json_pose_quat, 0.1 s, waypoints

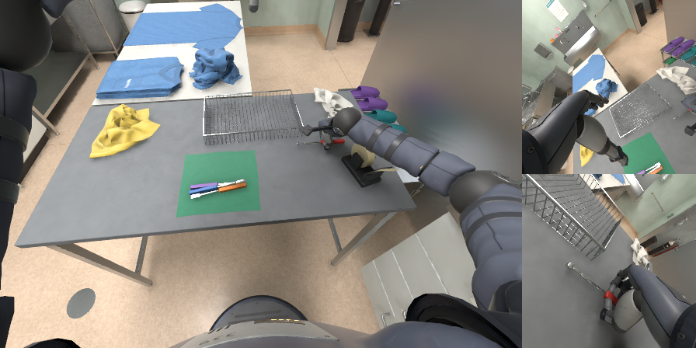R 655 -293 849, 0 -14 -99, 100 1 0, 3, tips 18 33 106, 18 58 108, 7 45 63, -10 43 56, -22 42 51. L 610 -39 1310, 0 0 -100, -100 0 0, 96, tips 15 12 123, 21 -106 124, 4 -106 125, -13 -107 122, -28 -104 102. Base. Head -6 54. Camera 123 -8 1438, 58 -6 -81, -10 -99 0
{"right": {"position": [0.655, -0.293, 0.849], "rotation": [0.049, 0.703, 0.707, -0.050], "gripper": 0.003, "thumb": [0.018, 0.033, 0.106], "index": [0.018, 0.058, 0.108], "middle": [0.007, 0.045, 0.063], "ring": [-0.010, 0.043, 0.056], "little": [-0.022, 0.042, 0.051]}, "left": {"position": [0.610, -0.039, 1.310], "rotation": [0.000, 0.707, -0.707, -0.001], "gripper": 0.096, "thumb": [0.015, 0.012, 0.123], "index": [0.021, -0.106, 0.124], "middle": [0.004, -0.106, 0.125], "ring": [-0.013, -0.107, 0.122], "little": [-0.028, -0.104, 0.102]}, "base": [0.000, 0.000, 0.000], "head": [-0.102, 0.948]}

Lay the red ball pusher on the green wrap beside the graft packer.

{"right": {"position": [0.655, -0.293, 0.855], "rotation": [0.052, 0.703, 0.707, -0.053], "gripper": 0.000, "thumb": [0.018, 0.038, 0.104], "index": [0.019, 0.051, 0.106], "middle": [0.007, 0.044, 0.064], "ring": [-0.010, 0.043, 0.055], "little": [-0.021, 0.042, 0.051]}, "head": [-0.105, 0.947]}
